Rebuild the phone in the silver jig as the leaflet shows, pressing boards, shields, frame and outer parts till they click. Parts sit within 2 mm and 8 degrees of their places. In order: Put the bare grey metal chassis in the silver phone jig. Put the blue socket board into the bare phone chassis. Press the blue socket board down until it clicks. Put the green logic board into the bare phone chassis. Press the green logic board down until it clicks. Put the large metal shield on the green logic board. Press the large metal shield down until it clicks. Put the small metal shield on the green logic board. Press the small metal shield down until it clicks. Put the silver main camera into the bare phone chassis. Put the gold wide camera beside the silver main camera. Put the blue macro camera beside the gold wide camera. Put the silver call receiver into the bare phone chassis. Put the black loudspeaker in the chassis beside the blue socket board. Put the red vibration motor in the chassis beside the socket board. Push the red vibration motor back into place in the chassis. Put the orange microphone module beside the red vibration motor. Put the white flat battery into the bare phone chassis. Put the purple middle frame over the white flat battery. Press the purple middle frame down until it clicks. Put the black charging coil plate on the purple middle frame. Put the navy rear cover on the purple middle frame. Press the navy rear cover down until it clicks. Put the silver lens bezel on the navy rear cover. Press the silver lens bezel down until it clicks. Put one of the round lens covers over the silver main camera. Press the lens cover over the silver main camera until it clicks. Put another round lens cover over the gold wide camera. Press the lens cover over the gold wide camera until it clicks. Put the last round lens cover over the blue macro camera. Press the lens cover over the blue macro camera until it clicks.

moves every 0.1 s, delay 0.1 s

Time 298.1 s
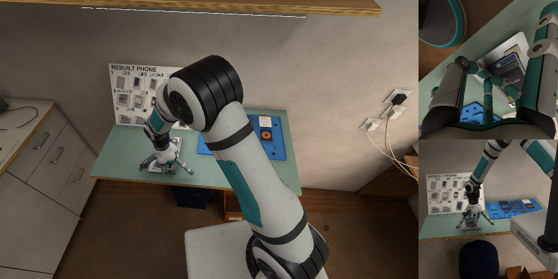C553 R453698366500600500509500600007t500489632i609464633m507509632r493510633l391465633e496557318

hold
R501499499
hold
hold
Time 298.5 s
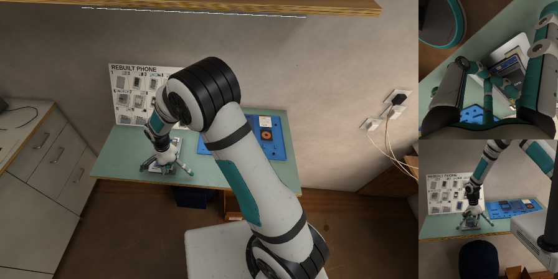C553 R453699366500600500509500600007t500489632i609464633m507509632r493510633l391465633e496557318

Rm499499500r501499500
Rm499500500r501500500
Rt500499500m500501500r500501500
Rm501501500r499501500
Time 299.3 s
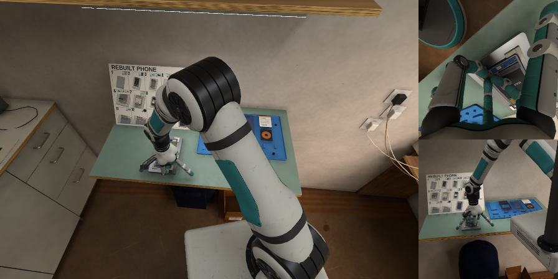C553 R453699366500600500509500600013t500486632i609464633m509512632r491512633l391465632e496557318

Ri503499497l497499498
hold
Ri504499497l498499498
hold
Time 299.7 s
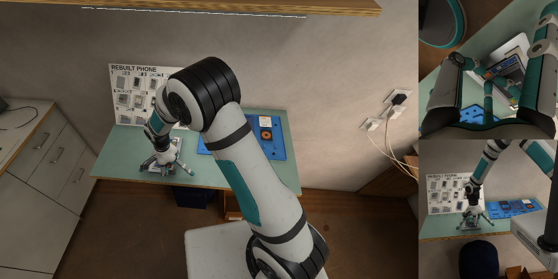C553 R453699366500600500509500600023t500480632i610464632m512515632r489515633l389464631e496557318

hold
hold
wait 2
R501496499
R501493500
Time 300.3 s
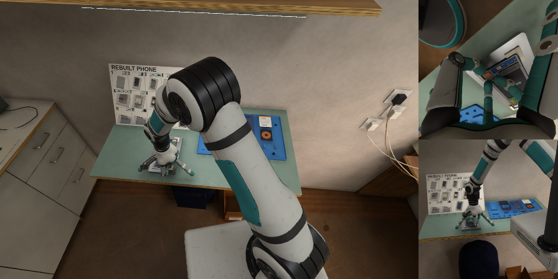C553 R453699366500600500509500600023t500480632i613463629m512515633r489516633l388464630e496557318

R502494504501500500500
R502497509503500500500
R502501510503500500500
R502503508502500500500
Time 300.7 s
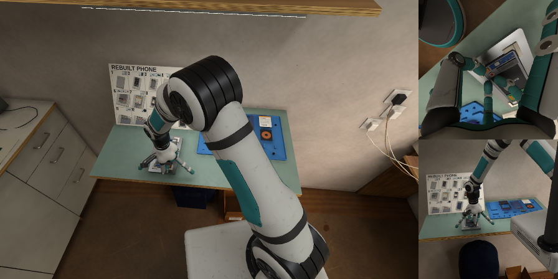C553 R453697369500600503509497600023t500480632i613463629m512515633r489516633l388464630e497557318

R502503505
R503503502501500500500
hold
Rt500500501
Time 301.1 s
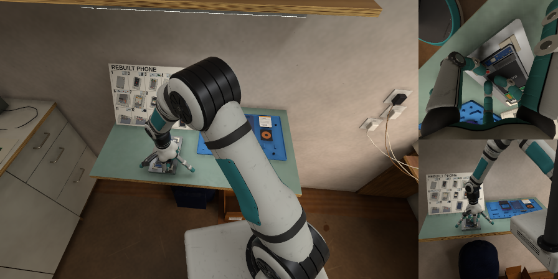C553 R454699371500600504509496600022t500481631i613463629m512515633r489516633l388464630e497558319

hold
hold
R501491499t500499502
R501482499
R501476499
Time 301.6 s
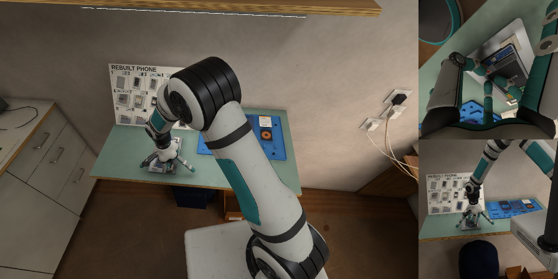C553 R454697371500600504509496599023t500481633i613463629m512515633r489516633l388464630e498556318

R501476499
R501484499t500500499
hold
hold
